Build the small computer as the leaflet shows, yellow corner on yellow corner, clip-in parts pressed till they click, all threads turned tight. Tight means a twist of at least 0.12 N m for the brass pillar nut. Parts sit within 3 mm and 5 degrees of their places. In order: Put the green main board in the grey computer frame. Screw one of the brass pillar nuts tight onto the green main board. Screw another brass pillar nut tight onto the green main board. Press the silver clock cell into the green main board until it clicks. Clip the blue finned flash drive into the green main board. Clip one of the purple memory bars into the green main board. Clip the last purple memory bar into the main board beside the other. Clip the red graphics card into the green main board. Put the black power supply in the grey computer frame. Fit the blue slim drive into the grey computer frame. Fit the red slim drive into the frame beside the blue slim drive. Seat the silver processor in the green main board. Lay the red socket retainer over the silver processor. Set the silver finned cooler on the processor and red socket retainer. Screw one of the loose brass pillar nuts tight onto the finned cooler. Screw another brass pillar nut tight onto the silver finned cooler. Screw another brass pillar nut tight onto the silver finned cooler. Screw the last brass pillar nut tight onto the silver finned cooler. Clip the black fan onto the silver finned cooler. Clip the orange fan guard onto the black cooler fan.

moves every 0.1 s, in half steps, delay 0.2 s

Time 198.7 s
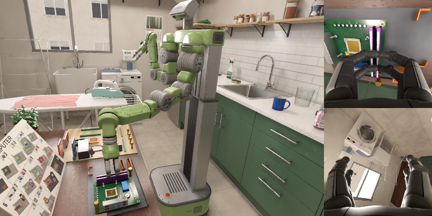C520 R452537718457562565444539426126t518426647i518574647m482574647r482426647e494570655 L449642425505599487467514593000t518506630i518495630m482494630r482505630e501575487

L502520501
L502524501
L502526501
hold
L504520500
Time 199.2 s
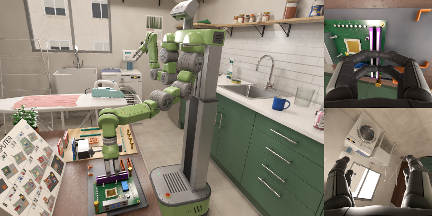C520 R452537718456562565444538426126t518426647i518574647m482574647r482426647e493570655 L449643425505599486467515593000t518505629i518495629m482494629r482505629e501575487

L504514500
L503506499
L503498499
L503496499
L503496499
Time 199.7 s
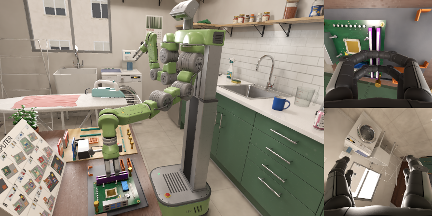C520 R452537718457562565444539426126t518426647i518574647m482574647r482426647e493571655 L449643425505599487467514593000t518505629i518495629m482494629r482505629e501575487

hold
L504496502
hold
hold
L502480501
